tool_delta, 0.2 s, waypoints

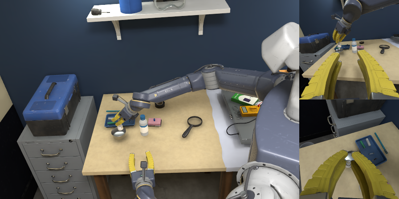R -242 927 1132, -62 72 32, 46 0 89, 9. L -112 920 865, -12 0 99, 99 0 12, 49. Camera 1054, -4 58 81, 100 8 0

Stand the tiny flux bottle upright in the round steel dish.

R508513530493502506491 L500500500500500500499
